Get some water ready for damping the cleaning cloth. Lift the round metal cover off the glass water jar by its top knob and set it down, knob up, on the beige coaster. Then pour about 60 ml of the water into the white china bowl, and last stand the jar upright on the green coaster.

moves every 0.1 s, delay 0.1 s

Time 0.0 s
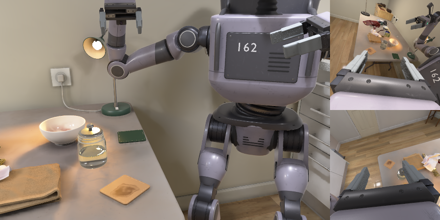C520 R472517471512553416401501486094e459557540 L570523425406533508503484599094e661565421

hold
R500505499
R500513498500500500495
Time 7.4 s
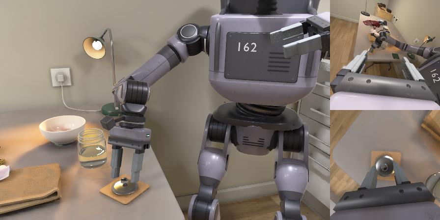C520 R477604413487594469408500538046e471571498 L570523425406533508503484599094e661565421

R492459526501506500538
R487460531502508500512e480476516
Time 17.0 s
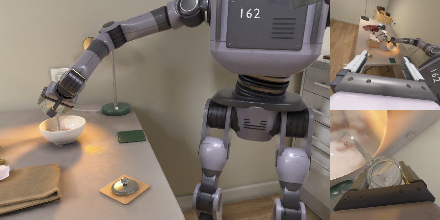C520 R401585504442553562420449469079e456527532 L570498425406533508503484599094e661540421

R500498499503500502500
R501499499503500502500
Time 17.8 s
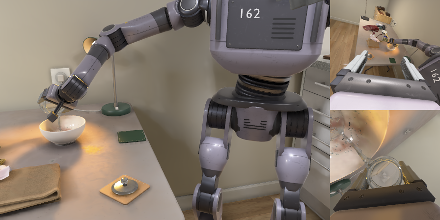C520 R401584503439544566423447464079e457529529 L570498425406533508503484599094e661541421

Re499497496
R500500501498500499500
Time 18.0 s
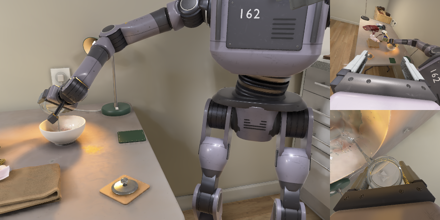C520 R402584503439542567424447463079e457530528 L570498425406533508503484599094e661541421

R500501502493500496500
R500502502488500492500
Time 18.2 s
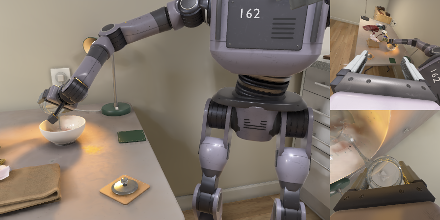C520 R401584503439543566423447464079e456528528 L570498425406533508503484599094e661540421

R499502502485500490500
R500502502485500490500
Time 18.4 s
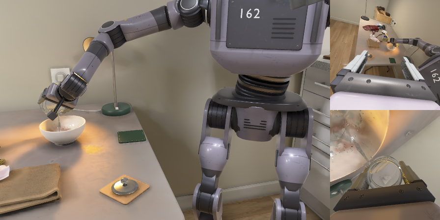C520 R401585504442552562420448468079e456525531 L570498425406533508503484599094e661541421

R500501501485500491500
R500499500488500492500
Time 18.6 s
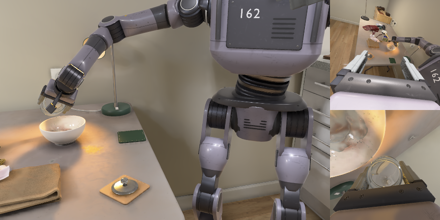C520 R401585504447566553416452475079e455519537 L570498425406533508503484599094e661541421

R501497500492500495500
R501497500496500498500
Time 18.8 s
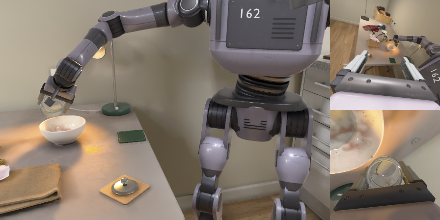C520 R401585504450572548414454479079e455517538 L570498425406533508503484599094e661541421

R500498500
hold
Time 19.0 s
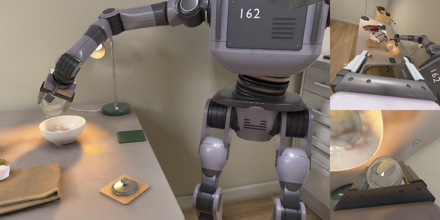C520 R401585504452575546413455480079e455515539 L570498425406533508503484599094e661541421

hold
hold
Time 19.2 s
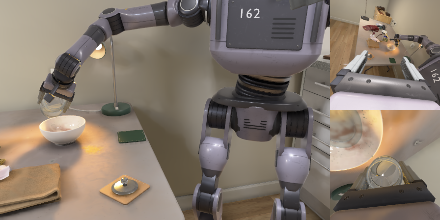C520 R401585504452575546413455481079e455515539 L570498425406533508503484599094e661541421

hold
hold
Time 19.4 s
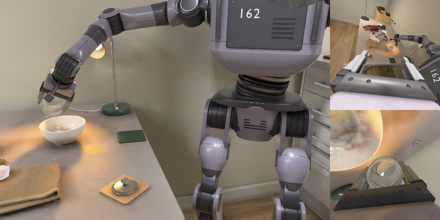C520 R401585504452575546413455480079e455515539 L570498425406533508503484599094e661540421

hold
hold
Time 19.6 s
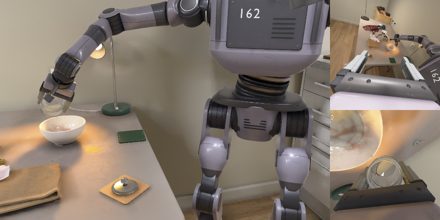C520 R401585504452575546413455480079e455515539 L570498425406533508503484599094e661540421

hold
hold
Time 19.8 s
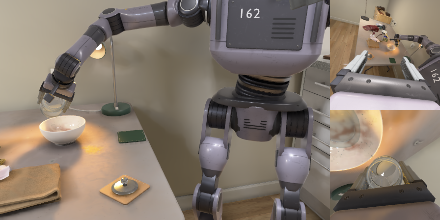C520 R401585504452575546413455480079e455515539 L570498425406533508503484599094e661540421

hold
hold
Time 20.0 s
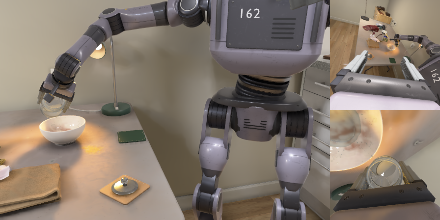C520 R401585504452575546413455480079e455515539 L570498425406533508503484599094e661540421

hold
hold
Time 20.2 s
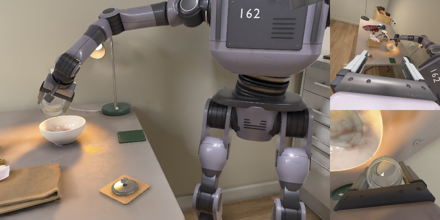C520 R401585504452575546413455480079e455515539 L570498425406533508503484599094e661540421

hold
hold
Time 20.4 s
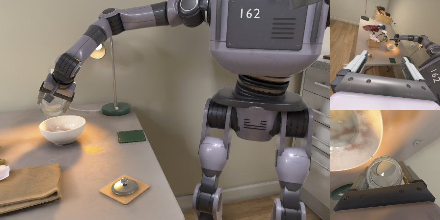C520 R401585504452575546413455480079e455515539 L570498425406533508503484599094e661540421

hold
hold
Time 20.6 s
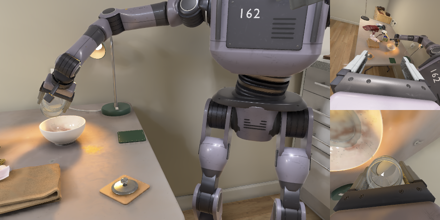C520 R401585504452575546413455480079e455515539 L570498425406533508503484599094e661540421

hold
hold
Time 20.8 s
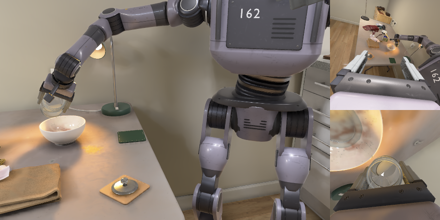C520 R401585504452575546413455480079e455515539 L570498425406533508503484599094e661540421

hold
hold
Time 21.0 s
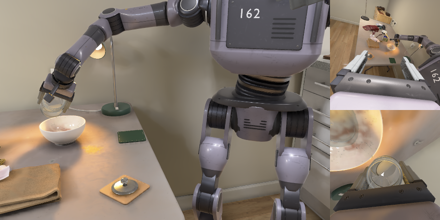C520 R401585504452575546413455480079e455515539 L570498425406533508503484599094e661540421

hold
hold
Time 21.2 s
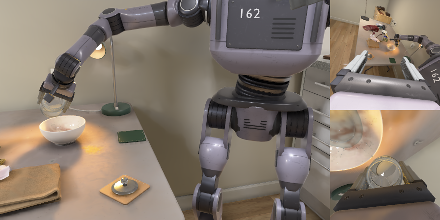C520 R401585504452575546413455480079e455515539 L570498425406533508503484599094e661540421

hold
hold
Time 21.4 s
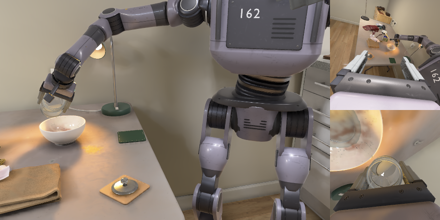C520 R401585504452575546413455480079e455515539 L570498425406533508503484599094e661540421

hold
hold
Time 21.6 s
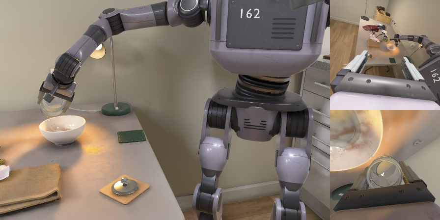C520 R401585504452575546413455480079e455515539 L570498425406533508503484599094e661540421

hold
hold
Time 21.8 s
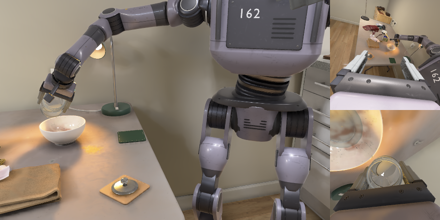C520 R401585504452575546413455480079e455515539 L570498425406533508503484599094e661540421

hold
hold
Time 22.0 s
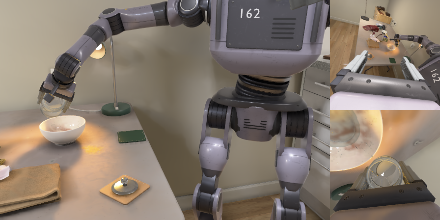C520 R401585504452575546413455480079e455515539 L570498425406533508503484599094e661540421

hold
hold
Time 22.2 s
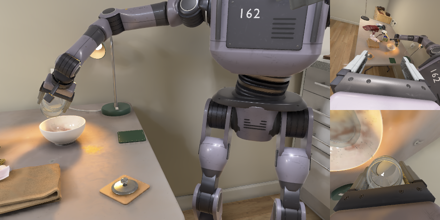C520 R401585504452575546413455480079e455515539 L570498425406533508503484599094e661540421

hold
hold
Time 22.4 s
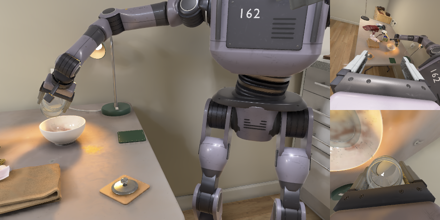C520 R401585504452575546413455480079e455515539 L570498425406533508503484599094e661540421

hold
hold
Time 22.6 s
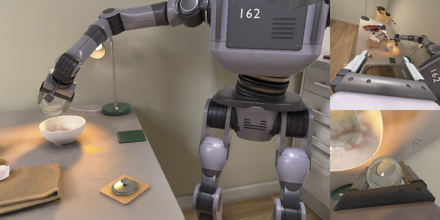C520 R401585504452575546413455480079e455515539 L570498425406533508503484599094e661540421

hold
hold
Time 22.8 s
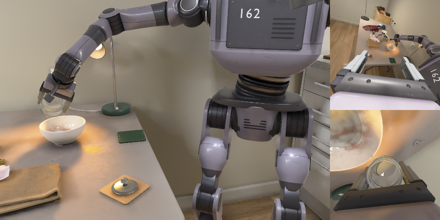C520 R401585504452575546413455480079e455515539 L570498425406533508503484599094e661540421

hold
hold
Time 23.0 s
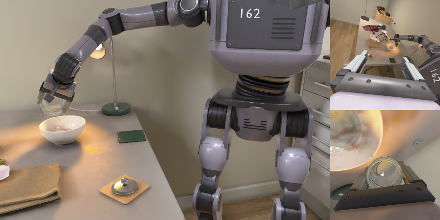C520 R401585504452575546413455480079e455515539 L570498425406533508503484599094e661540421

hold
hold
